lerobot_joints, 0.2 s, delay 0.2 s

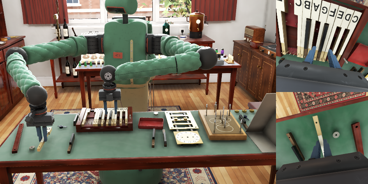R joints 92 39 -99 80 92 -81 -149, 926 -268 853, 1 1 -100, 15 -99 -1, 11. L joints 93 30 -98 114 -90 83 -89, 663 -4 878, 0 1 -100, -14 99 1, 40. Torso joints 577. Base. Camera 2026 288 1490, -93 -10 -34, -10 99 -1
{"right_j1.pos": 91.8, "right_j2.pos": 39.5, "right_j3.pos": -99.5, "right_j4.pos": 79.9, "right_j5.pos": 92.5, "right_j6.pos": -81.1, "right_j7.pos": -148.7, "right_grip.pos": 10, "left_j1.pos": 93.4, "left_j2.pos": 30.3, "left_j3.pos": -98.1, "left_j4.pos": 113.7, "left_j5.pos": -90.4, "left_j6.pos": 83.2, "left_j7.pos": -88.8, "left_grip.pos": 36, "t1.pos": 577.1, "forward.pos": 0.0, "left.pos": 0.0, "turn_left.pos": 0.0}

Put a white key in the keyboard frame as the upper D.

{"right_j1.pos": 95.2, "right_j2.pos": 41.2, "right_j3.pos": -99.6, "right_j4.pos": 86.8, "right_j5.pos": 93.9, "right_j6.pos": -83.5, "right_j7.pos": -143.5, "right_grip.pos": 0, "left_j1.pos": 94.5, "left_j2.pos": 36.6, "left_j3.pos": -97.7, "left_j4.pos": 113.1, "left_j5.pos": -89.2, "left_j6.pos": 83.7, "left_j7.pos": -96.5, "left_grip.pos": 36, "t1.pos": 575.8, "forward.pos": 0.0, "left.pos": 0.0, "turn_left.pos": 0.0}
